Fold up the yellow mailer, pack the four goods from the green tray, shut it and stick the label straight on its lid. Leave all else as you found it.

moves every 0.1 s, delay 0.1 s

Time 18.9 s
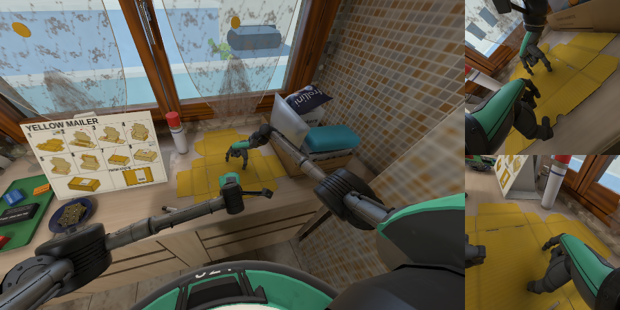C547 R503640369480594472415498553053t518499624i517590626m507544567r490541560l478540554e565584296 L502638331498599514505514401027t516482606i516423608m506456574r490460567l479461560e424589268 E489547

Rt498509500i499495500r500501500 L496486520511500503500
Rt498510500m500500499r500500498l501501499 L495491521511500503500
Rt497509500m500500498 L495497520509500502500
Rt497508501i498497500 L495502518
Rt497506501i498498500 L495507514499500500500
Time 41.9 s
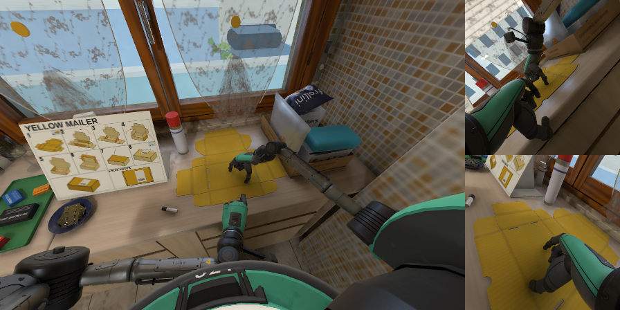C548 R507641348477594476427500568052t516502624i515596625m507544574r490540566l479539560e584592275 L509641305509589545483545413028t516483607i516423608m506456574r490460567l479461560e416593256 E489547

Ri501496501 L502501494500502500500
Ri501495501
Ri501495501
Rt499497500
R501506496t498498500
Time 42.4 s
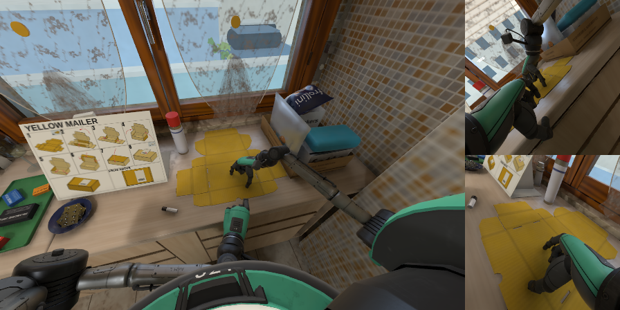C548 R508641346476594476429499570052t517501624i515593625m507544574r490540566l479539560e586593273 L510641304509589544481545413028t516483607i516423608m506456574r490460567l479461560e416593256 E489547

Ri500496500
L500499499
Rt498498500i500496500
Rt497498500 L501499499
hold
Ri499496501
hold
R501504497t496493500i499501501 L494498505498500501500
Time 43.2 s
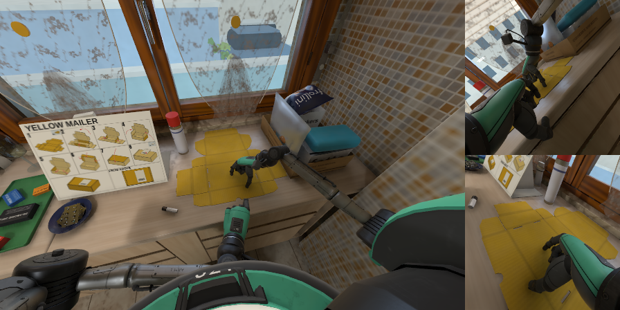C548 R508640346476594476428500570051t516502625i515592626m507544574r490540566l479539560e586593273 L510640303509589544481545413028t516483607i516423608m506456574r490460567l479461560e416593256 E489547

R501499497t497486498i500508500 L481493516495498502500
R501493498t497480495i500514497 L469491528492497502500e478483508
R500487500t501489497i501514496 L462493534491496503500e476479509
R504484504501501498500t502509501i500495500 L459497535490495503500e478478509
R512485511503503494500t502519503i500484499 L459499534489495503500
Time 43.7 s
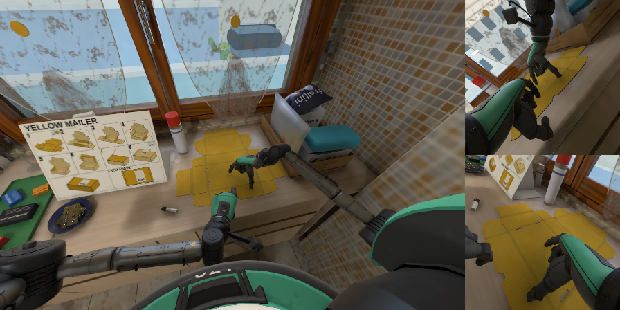C548 R508636345477594476429500570072t514487622i515605623m507544574r490540566l479539560e587592273 L495638316503594533485533407028t516483607i516423608m506456574r490460567l479461560e406585259 E489547

R520489518504506490500t501519498i500481495 L459500534489495504500
R525494523505509487500t500514491i500486488 L460500535489495504500
R527499524506510485500t501513484i501488485 L460500536489495504500e489480510
R527501525507509485500t501510486i500496492 L460500536489495503500e491480511
R527502525507509485500t501505491i501497494 L459500535489495503500e493481512
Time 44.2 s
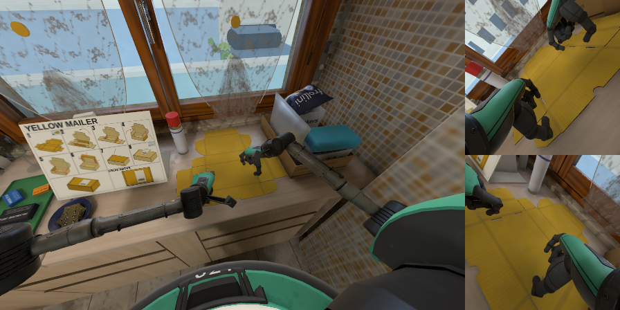C548 R521634356495599486440508580032t516514610i516578610m507544574r490540566l479539560e589588277 L474639333495599514492513401028t516483607i516423608m506456574r490460567l479461560e400575263 E489547

R527502525507510484500t500502499i499500500 L459500535489495504500
R526503525507510484500t500506500i501493498m500500498r500500498l500500498 L460500535489495504500
R526502525507509484500t500501500i500499500m499500500r499500500l501500500 L461500536489495504500
R526504525507509484500t500505498i501496498m500500499r500500499l500500499 L462504535490496503500
R526504525507509484500t500498498i500502499m500500501r500500501l500500501 L464509533491496503500
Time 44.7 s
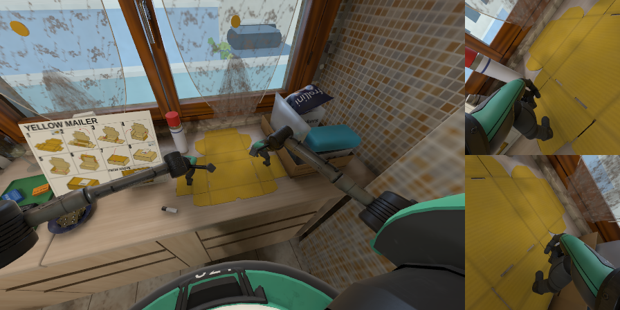C548 R536635370521598496458513590026t516518608i516575608m506544573r490540565l479539559e587586282 L454639350488599494500494400028t516483607i516423608m506456574r490460567l479461560e400568270 E489547

R525507524506509485500t500498499 L472511524493497502500
R522512521505508487500 L485507513
R516518515504506491500t500499500 L496507503
R509522506503503495500 L501514498e504503501
R503520497 L502518494
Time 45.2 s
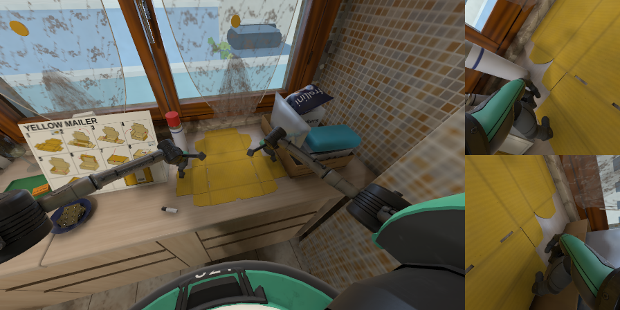C548 R546642379539592499472513595028t516517607i516576607m506544574r490540566l478539559e582587285 L446645356487598487503487401028t516483607i516423608m506456574r490460567l479461560e404568273 E489547

R502512491 L502511491
R501504490 L502504490
R501503492
Ri500500501
L500503498
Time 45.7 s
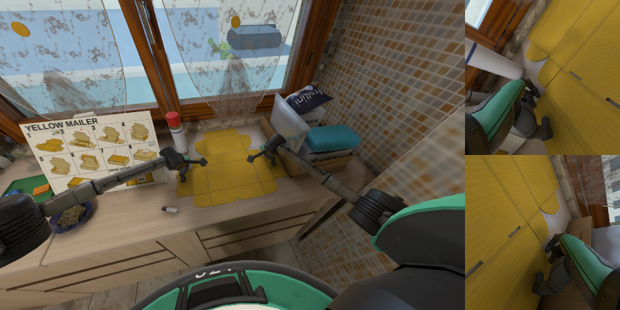C548 R547645376539592501472511595028t516517607i516577607m506544574r490540566l478539559e583588283 L447647354487598488503489401028t516483607i516423607m506456574r490460567l479461560e403569272 E489547

Li500500501
R501503497i500501502 L500503497
R501503488499501500500 L499503494499502501500
R502503477499504500500 L499504490499504501500
R504504469499505500500 L500504488499505500500i500500501
R506504467498506500500 L501503487499506500500
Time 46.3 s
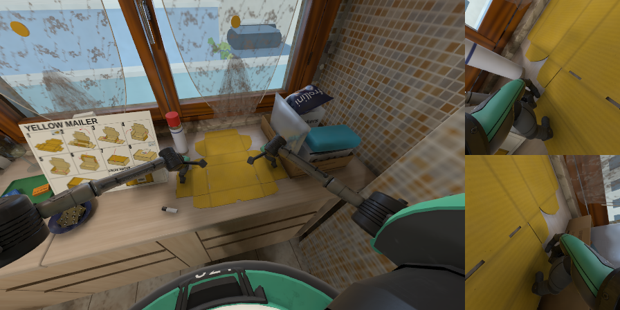C548 R547645371538592500475510596029t516517607i516579608m506544574r490540566l478539559e587589278 L447647352486598489499489401028t516483607i516423607m506456574r490460567l479461560e401569270 E489547

R507504467498506499500i500498501e516500484 L502503487499506500500
R507504467498506499500 L503503488499506500500
R506504467498506500500 L504504489499506500500
R506504467498506500500i500498501 L504504488499507501500
R506504466498506500500 L504503487498507501500i500501502
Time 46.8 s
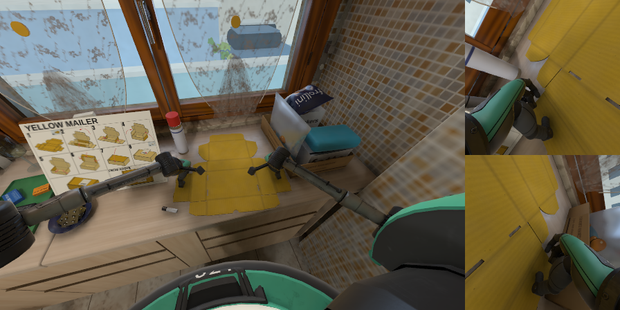C548 R550645355538592496485510598029t516517607i516578608m506544574r490540566l478539559e594589270 L448647348485598491489489401028t516483607i516423607m506456574r490460567l479461560e398569267 E489547

R506504467498506499500 L504503488498506500500
R504504477i500498500 L503504491499504500500
R502504489498502500500
hold
hold
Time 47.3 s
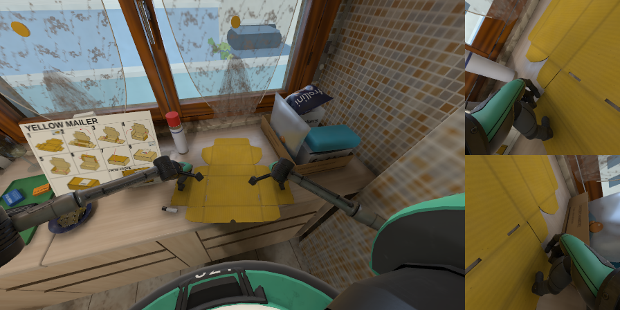C548 R552645345538592494492510599028t516517607i516577607m506544574r490540566l478539559e597589265 L449647345484598492482489402028t516483607i516423608m506456574r490460567l479461560e396568266 E489547

Ri500499501
R500501499 L500502498
R500497502 L500498501
R500492503 L500493502i500500501
R500485503 L500486502
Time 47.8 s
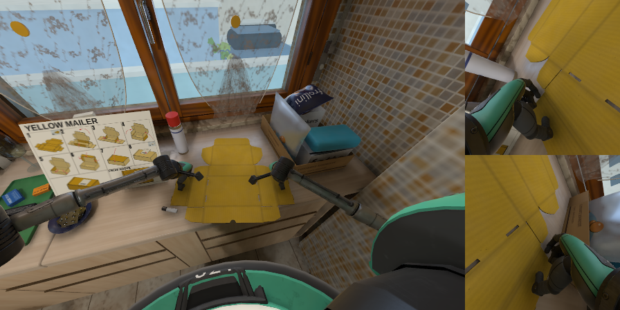C548 R552643346538592492492512599028t516517607i516576608m506544574r490540566l478539559e597588266 L449646345484598491482488402028t516483607i516423609m506456574r490460567l479461560e396568266 E489547

R498480501499498502500t499496504i499505504 L507483494501500499500i500500499e494492498
R494476499497493507500t499491511i499511512 L519487478506501497500e490498490
R487476498496489511500t499488515i499516516 L529491464509502496500
R480482497496487513500t499490513 L534493457511502495500
R474487498497487514500t501494507 L535493458511502494500
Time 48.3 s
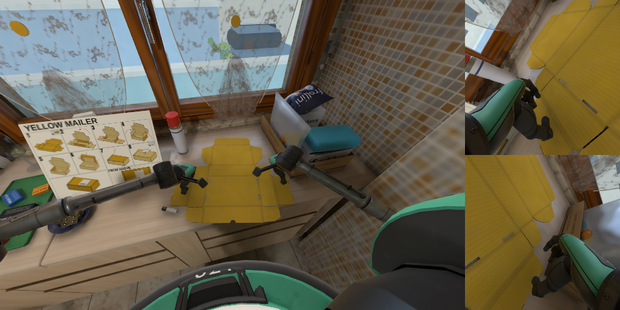C548 R546633345527596493477514596048t515505621i515592624m506544574r490540566l478539559e601584266 L459639334489599502480500402028t516483607i516423608m506456574r490460567l479461560e392568261 E489547

R473491499497488514500t502498503 L535495460511502494500
R472493499496488513500t501498501 L537496462511503495500
R472494499496487513500 L540498466511502495500e509519490
R472494499496487514500t498498500 L544501470511502495500e515522495
R472495499496488514500t499499500 L547503475511502494500e521525497
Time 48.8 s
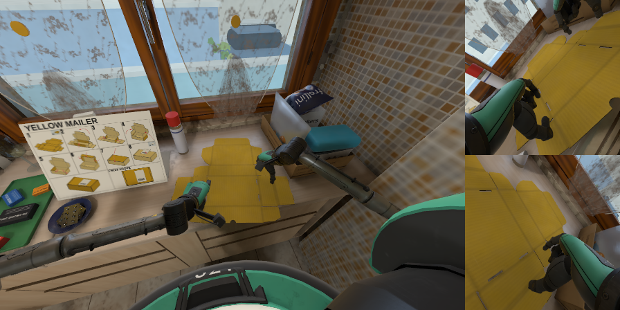C548 R532630345506599491453511588052t516501624i515593625m506544574r490540566l478539559e600585268 L479638316499598522477521405028t516483607i516423608m506456574r490460567l479461560e394578254 E489547

R472496498496488514500 L549505477511502494500e526528497
R472496498497487513500 L548505479511502495500e529528497
R472496499497487513500 L548505479511503495500e531527497
R471498499496488514500 L548505479511502495500e533525496
R477505500497490512500 L540504482510502495500e528520496
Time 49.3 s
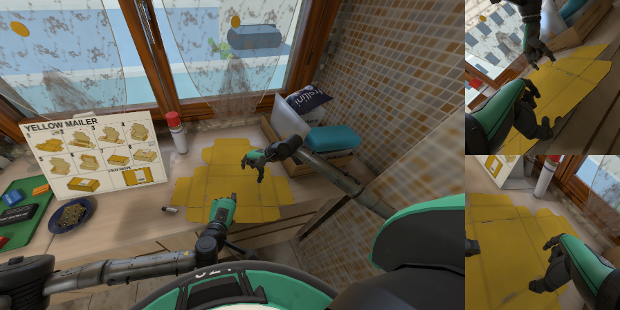C548 R516628344486598484433503574052t515501624i515593625m506544574r490540566l478539559e595587271 L504640306509591539477540412028t516483607i516423608m506456574r490460567l479461560e409591252 E489547

R488520499 L522502490
R497530499
R499530499500500500500
R500525500
R500521499
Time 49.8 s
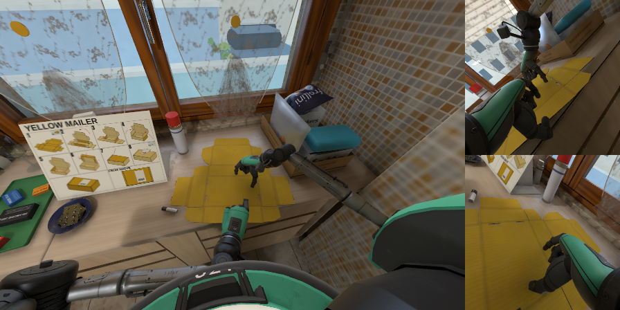C548 R513640344482597481429500571052t515501624i515593625m506544574r490540566l478539559e591590270 L509640303512589544477545414028t516483607i516423608m506456574r490460567l479461560e413594251 E489547

R501516499
R501514498
R501515497t499503500
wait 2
Rt498504501i499501501
Rt498505501
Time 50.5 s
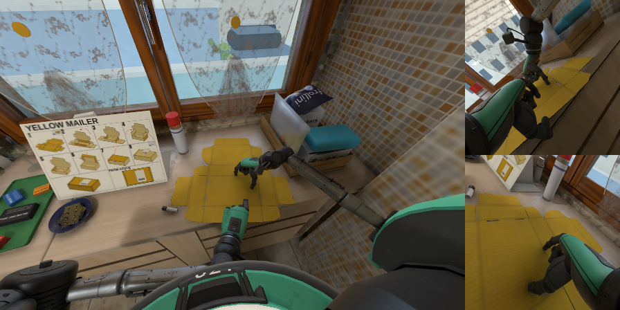C547 R512641345481597482429499571054t516499624i516592625m506544574r490540566l478539559e591591271 L509640303512589544477546414028t516483607i516423608m506456574r490460567l479461560e413594252 E489547

hold
Rt497506501
Rt499506501i500499500 L500500503
Rt499510501i500494500m500500498r500500498l500500499 L500501504
Rt500516500i501488500m500500497r500500497l501500497
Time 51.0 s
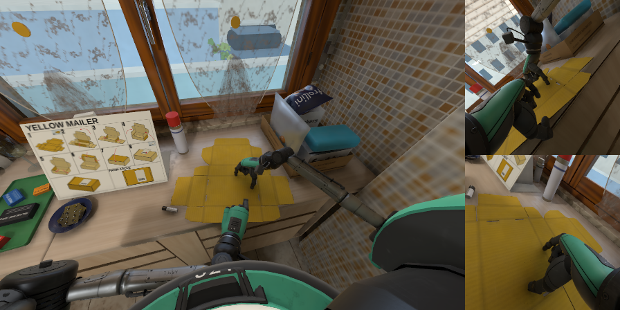C547 R512641345481597483429499571054t516499624i515592626m506544574r490540566l478539559e591591271 L509640304512589544477546414028t516483607i516423608m506456574r490460567l479461560e413594252 E489547

Rt500520500i501484500m500500497
Rt499518500i500486500m500500497r500500497l501501497
Rt499515501i500489501m500500497r500500497l501501497
Rt499510501i500494501m500500497 L500501502
R501515497t499508501i500496501m500500497r500500497l500500498 L502511503
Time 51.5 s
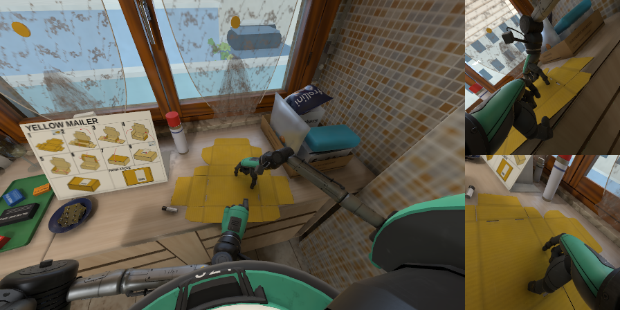C547 R512641345481597483430499571052t517500624i516590626m506544569r490540561l479540555e591591271 L509641304512589544477546414028t516483607i516423608m506456574r490460567l479461560e413594252 E489547

Rt498506501i499498500m500500497r500501498l500501499 L504521505
Ri499499500m500500499 L503522507
Rt498506501m500500501r500501501l500500501 L501515509
Rt498505500m500500503l500499502 L500507511500499500500
Ri499500500r500500502 L500501511
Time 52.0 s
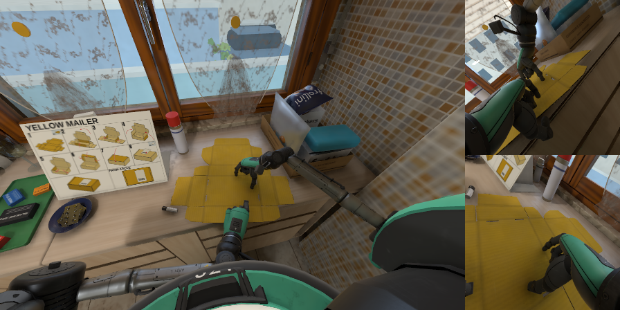C547 R512641345481597483429499571053t516499624i516590626m506544568r490541560l479540554e591591272 L510648307511589544477546414028t516483607i516423608m506456574r490460567l479461560e416596252 E489547

Rt499505500m500500502l500500502 L500495509
Rr500500502 L499492506e498496506
Rt499504501m500500501 L499489504
Rm500500502 L500488504
Ri500501500r500500501l501499501 L500486507
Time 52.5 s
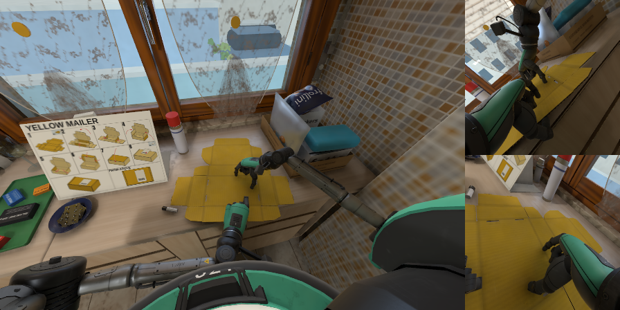C547 R512641345481597483429499571053t516499624i516590626m506544570r490541562l478540556e591591271 L510645309511589544477546414029t516484607i516423608m506456574r490460567l479461560e416594254 E489547

L500484510
Rr500499501 L500487509t499499499
Rt498503500i499501500m500500501l500500501 Lt499498498
Rr499500501
L500499504
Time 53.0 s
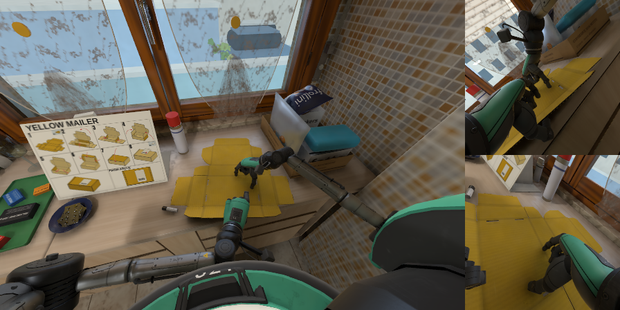C547 R512641346481597483429499571053t516500624i516590626m506544572r490540564l479539558e591591272 L510640311511589544477546414029t517484607i516423608m506456574r490460567l479461560e415594255 E489547

Lt498497498
hold
L498494508498500500500
L494488514496500501500
L490486521494500502500
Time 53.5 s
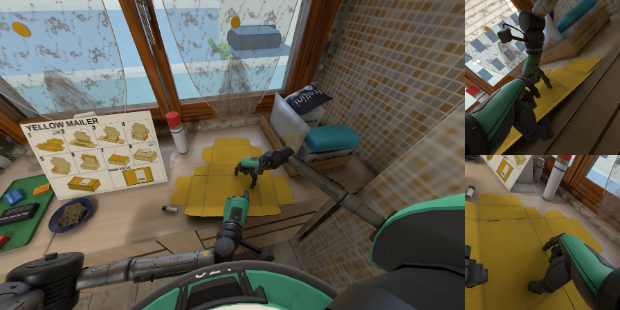C547 R512641346481597483430499571052t517500624i515591626m506544572r490541564l479539558e591591272 L510638312511590542477544413028t516483606i516423608m506456574r490460567l479461560e414593256 E489547

L486488524492500502500e490485515
L485492526489500502500t498499499
Rm500500501 L484496526488500503500
L483500525489500503500
L481502525491500503500t497499499
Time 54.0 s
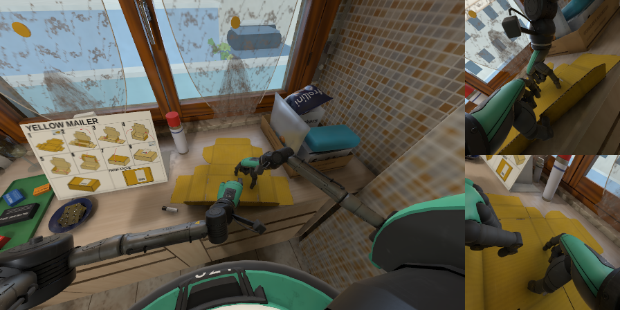C547 R512641346481597483430499571052t517501624i515592625m506544573r490541564l479539558e591591272 L503635322507596527476528407028t517483606i516423608m506456574r490460567l479461560e411586263 E489547

L480505525492500502500
L479508525492500502500
L480512525492500502500e495488509
L482516524492500502500e498489510
L485520521493500502500t498500499
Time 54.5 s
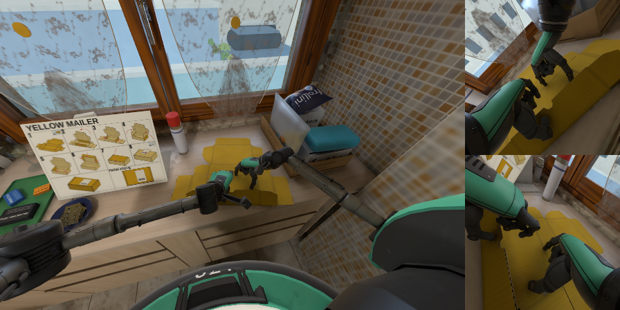C547 R512641346481597483430499571052t517501624i515592625m506544573r490541564l479539558e591591272 L495639332504599514475515404027t516482606i516423608m506456574r490460567l479461560e409581267 E489547

L488524517494500502500
L490524513496500502500
Lt496500500
L491521510t495501500
Lt494501500
